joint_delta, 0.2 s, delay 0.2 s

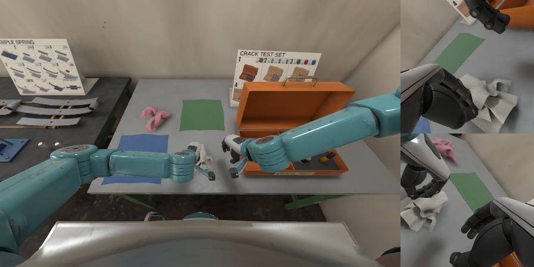R joints 96 39 -125 137 24 -68 99, 364 -114 923, 0 0 -100, 94 34 0, 36, tips 15 21 124, 21 72 125, 4 72 125. L joints 53 22 -91 119 9 -91 85, 373 20 865, 4 0 -100, -99 14 -4, 0, tips 16 -43 122, 21 -58 124, 4 -57 124. Torso joints 353. Base. Head 0 54. Camera 126 0 1399, 58 0 -81, 0 -100 0

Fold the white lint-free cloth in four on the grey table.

R506513503504506514496508t500494500i500506500m500506500 L505499507507508491496501t501485493i499513495m500506497
